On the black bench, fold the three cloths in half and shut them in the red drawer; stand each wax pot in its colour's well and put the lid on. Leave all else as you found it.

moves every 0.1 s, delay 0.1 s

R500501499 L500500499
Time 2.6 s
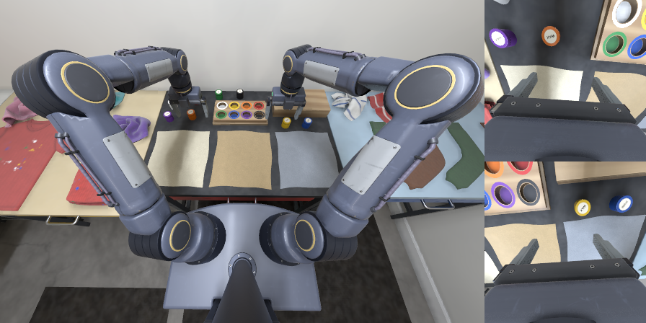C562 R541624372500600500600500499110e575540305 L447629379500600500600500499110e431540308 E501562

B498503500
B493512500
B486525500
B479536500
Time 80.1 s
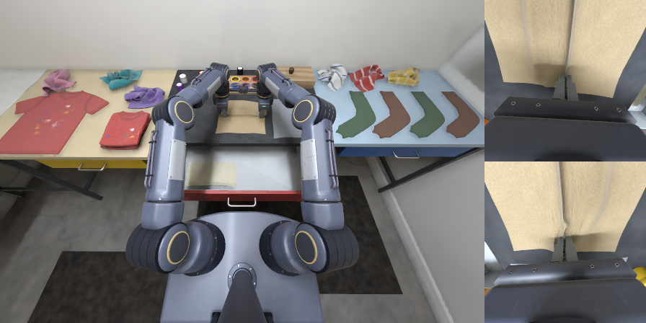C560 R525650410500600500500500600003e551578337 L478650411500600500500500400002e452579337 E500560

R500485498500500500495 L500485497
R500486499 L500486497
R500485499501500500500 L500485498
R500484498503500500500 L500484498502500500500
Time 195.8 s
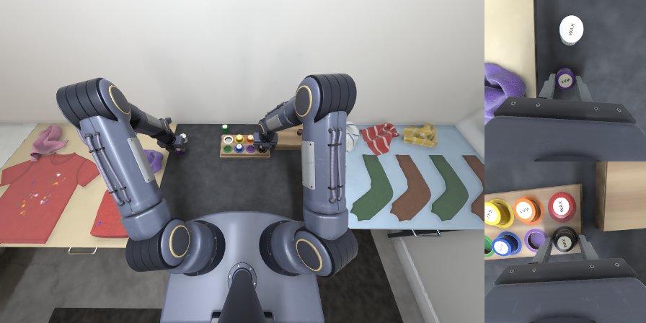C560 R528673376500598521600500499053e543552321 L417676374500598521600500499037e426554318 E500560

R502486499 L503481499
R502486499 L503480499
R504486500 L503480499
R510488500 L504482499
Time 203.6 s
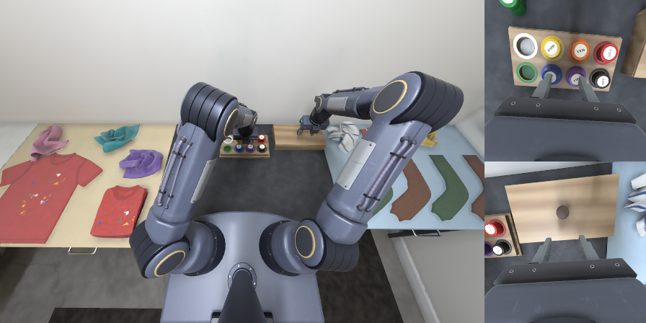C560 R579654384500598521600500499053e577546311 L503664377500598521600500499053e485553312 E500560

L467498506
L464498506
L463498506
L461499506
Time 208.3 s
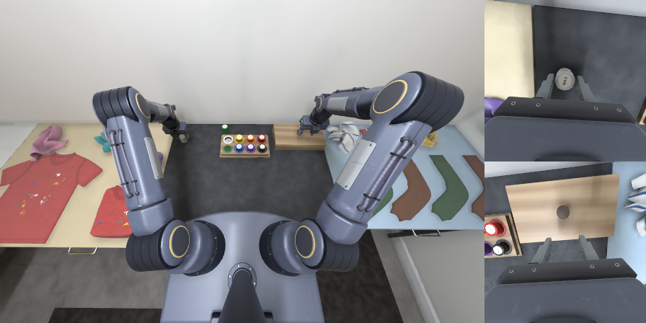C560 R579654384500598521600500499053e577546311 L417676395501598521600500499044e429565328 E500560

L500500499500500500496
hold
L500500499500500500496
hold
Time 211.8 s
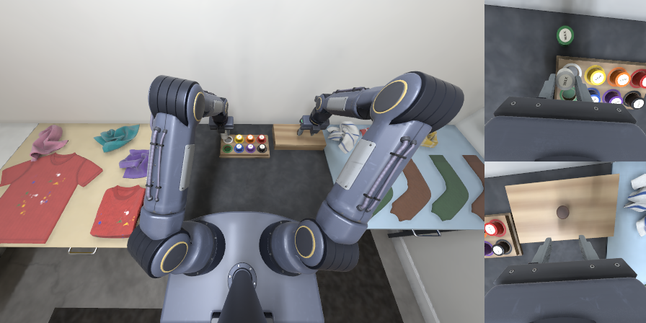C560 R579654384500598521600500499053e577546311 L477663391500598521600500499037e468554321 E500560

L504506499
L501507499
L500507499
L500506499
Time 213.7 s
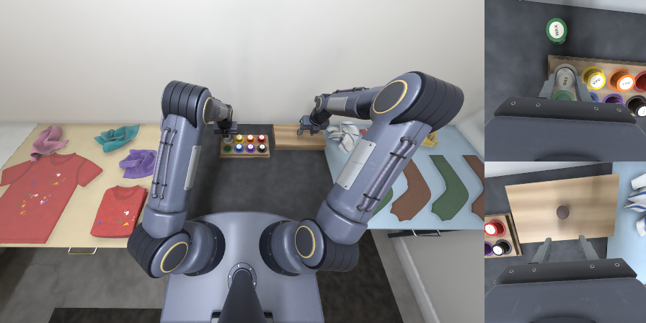C560 R579654384500598521600500499053e577546311 L480671391500598521600500499037e470559324 E500560

L500506499
L499505499
hold
hold
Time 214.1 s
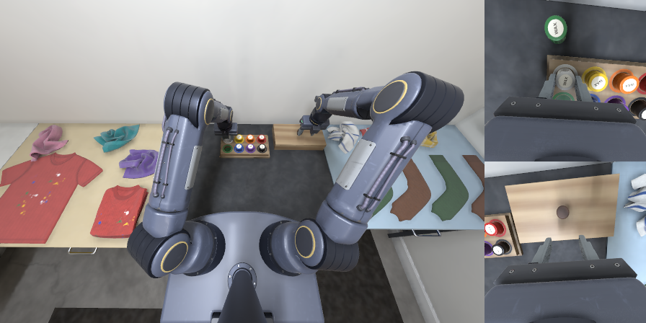C560 R579654384500598521600500499053e577546311 L481674391500598521600500499037e471560325 E500560

hold
hold
L499501499
hold
hold
L499501499500500500516
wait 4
L499501499
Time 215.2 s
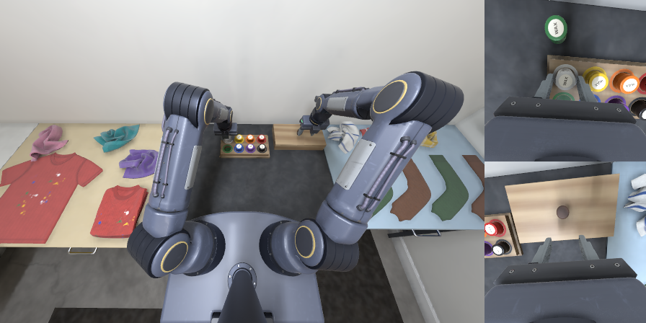C560 R579654384500598521600500499053e577546311 L480674391500598521600500499053e471560325 E500560

hold
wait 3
L500496499
L500492500
L499489500
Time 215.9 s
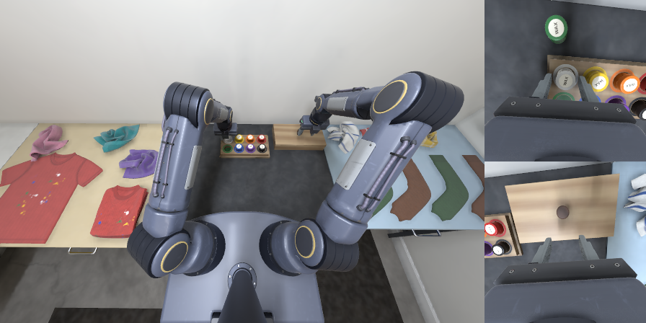C560 R579654384500598521600500499053e577546311 L480673391500598521600500499053e471560325 E500560

L499487500
L499487501
L499490502
L498495507
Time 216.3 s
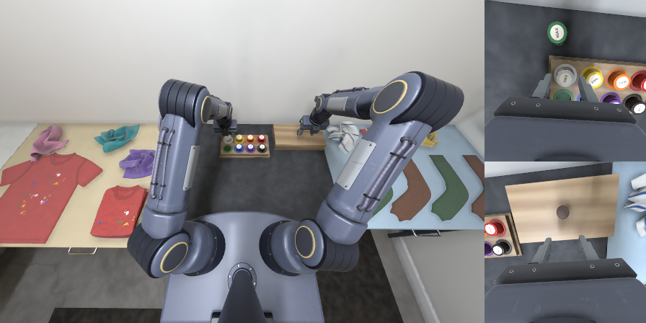C560 R579654384500598521600500499053e577546311 L480668392500598521600500499053e470557323 E500560

L496499514
L495501519
L494502523
L493502524
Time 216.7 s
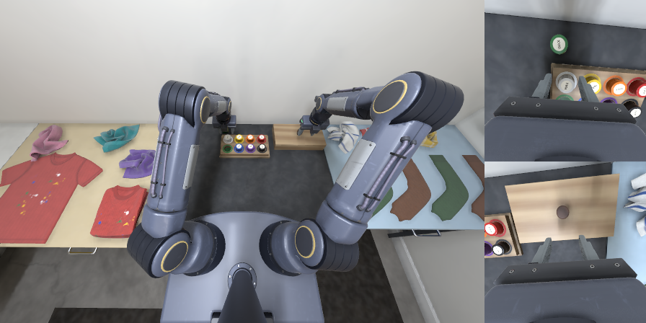C560 R579654384500598521600500499053e577546311 L479666399500598521600500499053e468562327 E500560

L493502524500500500503
L494501522
L495502517
L496505511
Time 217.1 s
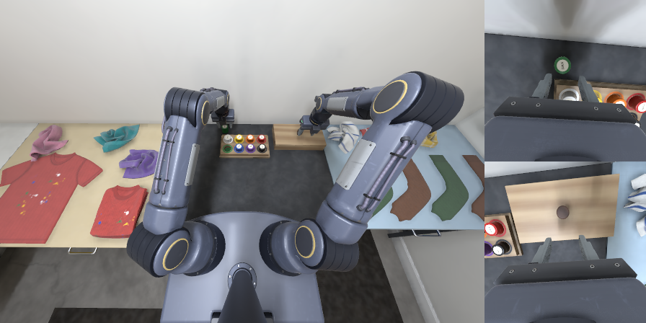C560 R579654384500598521600500499053e577546311 L476667409500598520600500499053e466569331 E500560

L498508505
L499511502
L499513502
L499513501
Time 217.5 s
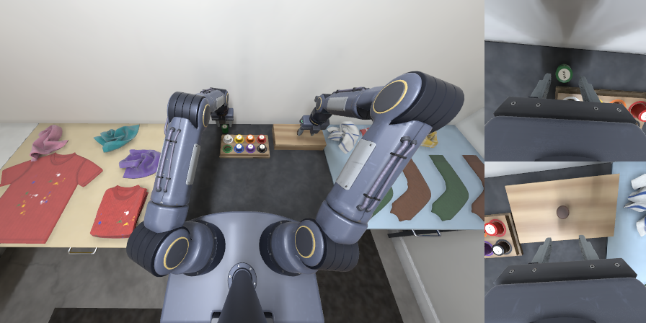C560 R579654384500598521600500499053e577546311 L475670412500598520600500499056e466572333 E500560

L499513501
L499511501
L499509500
L499505500
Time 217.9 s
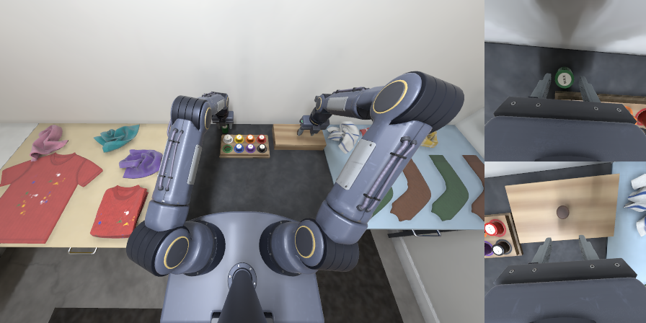C560 R579654384500598521600500499053e577546311 L475675413500598520600500499056e466576335 E500560

hold
L500500499
hold
hold
hold
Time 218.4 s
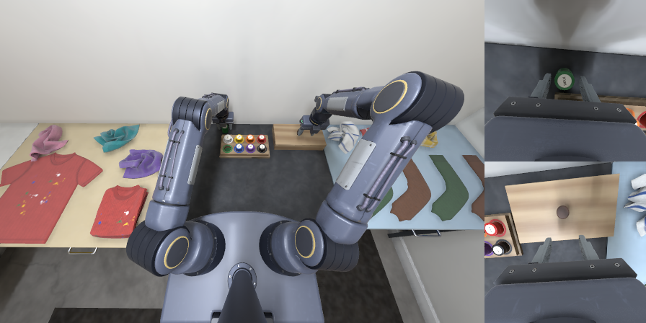C560 R579654384500598521600500499053e577546311 L475676413500598520600500499056e466577335 E500560

L499501499500500500496
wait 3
L500500499501500500496
hold
L499500499500500500496
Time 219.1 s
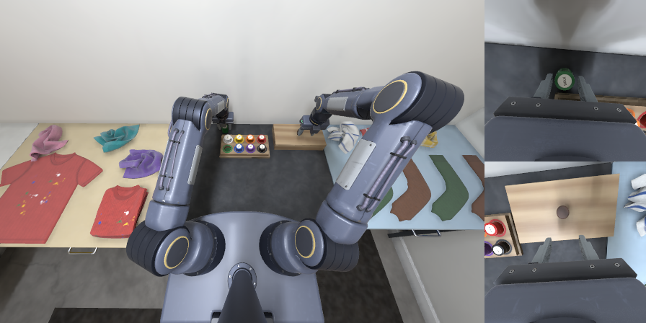C560 R579654384500598521600500499053e577546311 L475677413500598521600500499049e466577335 E500560

hold
L499501499500500500496
hold
L500500499500500500496
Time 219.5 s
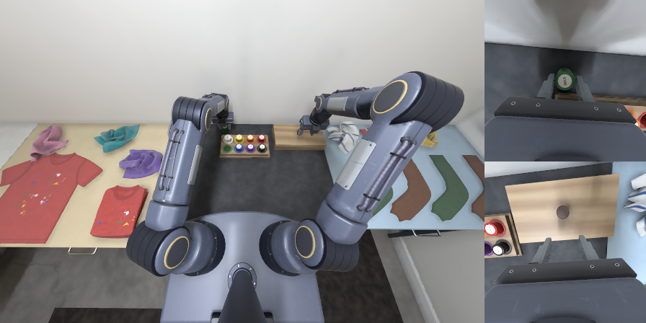C560 R579654384500598521600500499053e577546311 L475677413500598521600500499041e466577335 E500560

hold
L500500499500500500496
hold
hold
hold
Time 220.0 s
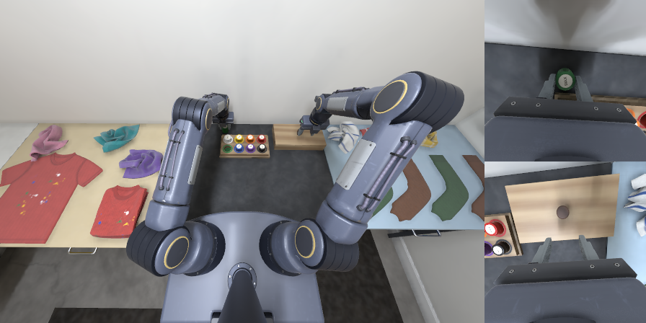C560 R579654384500598521600500499053e577546311 L475676413500598521600500499037e466577335 E500560

L499495498
L499488498
L500483498
L500480497
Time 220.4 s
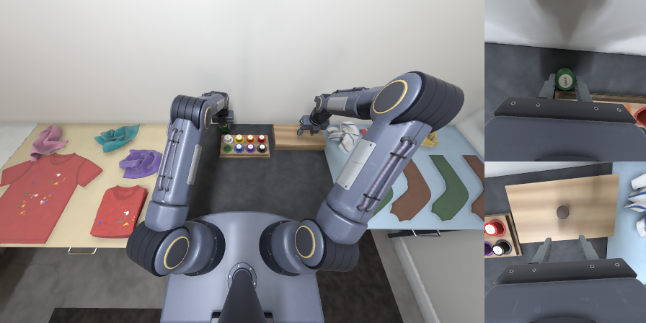C560 R579654384500598521600500499053e577546311 L475673413500598521600500499037e466575334 E500560

L500479496
L500478496
L499481496
L499484495
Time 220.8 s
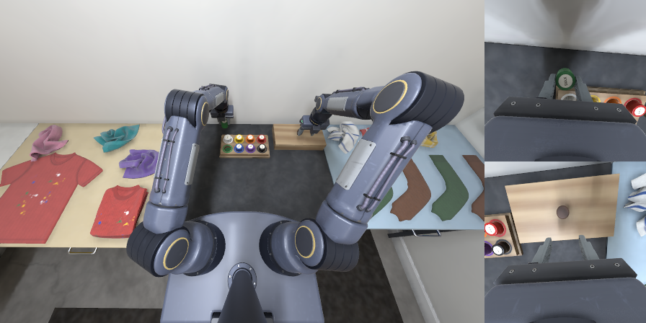C560 R579654384500598521600500499053e577546311 L476664412500598521600500499037e466569332 E500560

L501489489
L502493482
L502495476
L503496472
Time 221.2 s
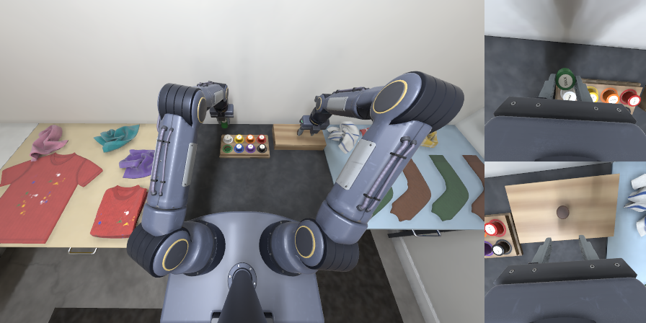C560 R579654384500598521600500499053e577546311 L476659406500598521600500499037e466563328 E500560

L503497471
L504498471
L504500470
L503502469
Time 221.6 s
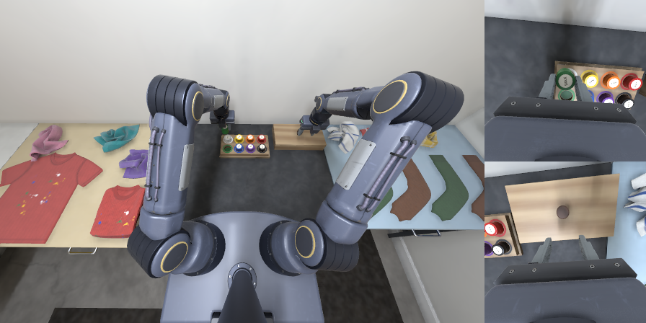C560 R579654384500598521600500499053e577546311 L478658394500598521600500499037e467553321 E500560

L503503468
L503504468
L503505473
L502506479
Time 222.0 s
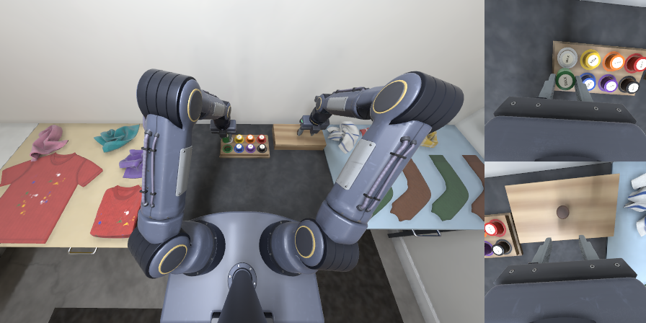C560 R579654384500598521600500499053e577546311 L480659381500598521600500499037e468547315 E500560

L501509486
L500511494
L500513498
L500513498
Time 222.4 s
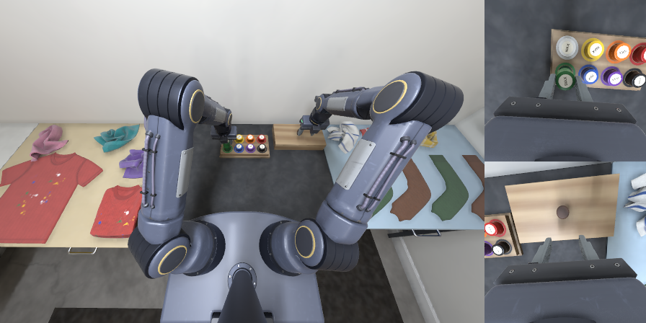C560 R579654384500598521600500499053e577546311 L480663376500598521600500499037e469546313 E500560

L500512498
L499510499
L499506499
hold
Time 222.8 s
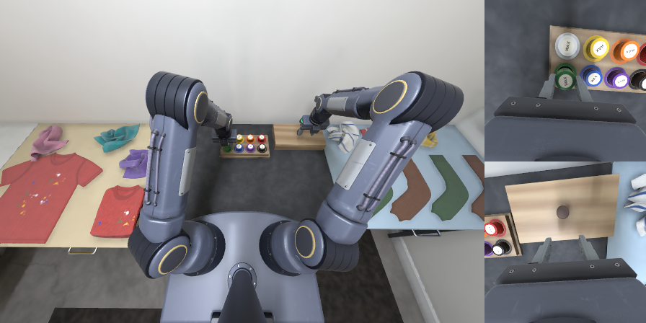C560 R579654384500598521600500499053e577546311 L480668376500598521600500499037e470549316 E500560

hold
L500502499
L500504499
L499506499
L499507499
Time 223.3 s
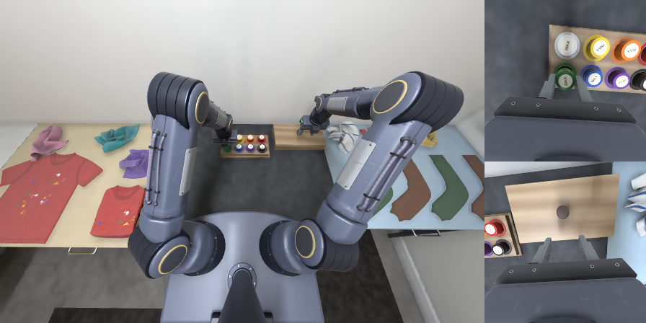C560 R579654384500598521600500499053e577546311 L481668376500598521600500499037e471549316 E500560

L499507498
L499507499
L499509498
L500508498
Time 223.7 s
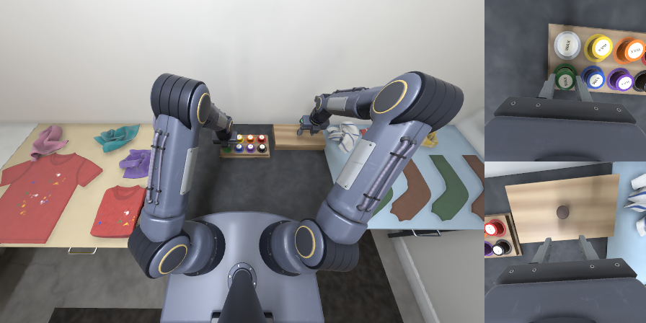C560 R579654384500598521600500499053e577546311 L481671376500598521600500499037e471551318 E500560

L500505498
L499504498
L499503498
L499502498
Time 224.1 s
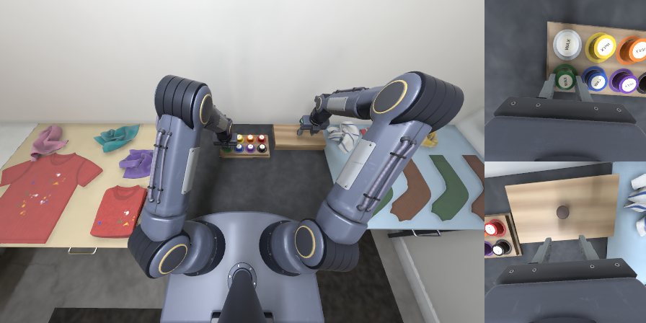C560 R579654384500598521600500499053e577546311 L481673376500598521600500499037e472552319 E500560

hold
hold
L499502498500500500516
hold
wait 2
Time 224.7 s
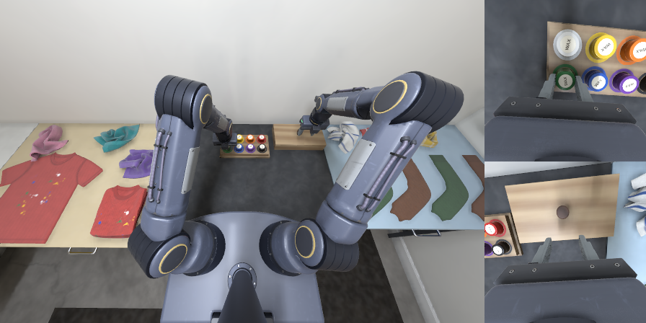C560 R579654384500598521600500499053e577546311 L481674376500598521600500499044e471553319 E500560

hold
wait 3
R499502502 L499496499
R499503506 L499491499
R499505509 L499487499
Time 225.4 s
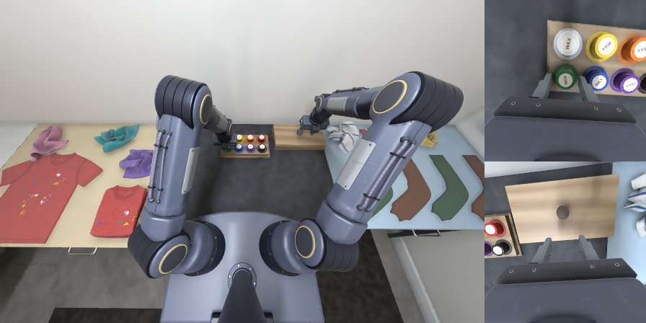C560 R579654384500598521600500499053e577547311 L480673375500598521600500499053e471552319 E500560

R499505510 L498485498
R499506512 L498485498
R499506513 L497487497
R499507513 L492491496
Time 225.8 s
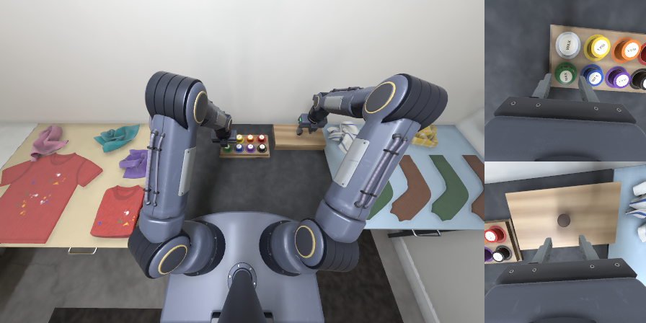C560 R579656389500598521600500499053e576550315 L480667375500598521600500499053e470548315 E500560

R499507512 L486494494500500500503
R498507510 L480495491
R498507508 L476496489
R499508505 L473496488
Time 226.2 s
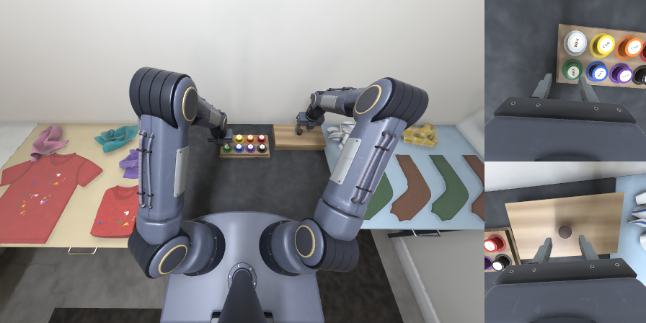C560 R579659395500598521600500499053e576555320 L475663373500598521600500499054e466545312 E500560

R500510503 L471496488
R500511502 L471496488
R499512502 L470497487
R499512502 L470497487
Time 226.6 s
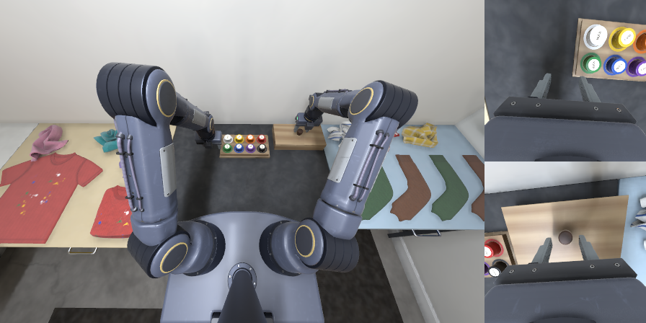C560 R579663397500598521600500499053e576558322 L463661368500598521600500499056e457541310 E500560

R500511501 L470497487500500500503
R500510500 L473498488
R500508500 L477498490500500500504
L480498491
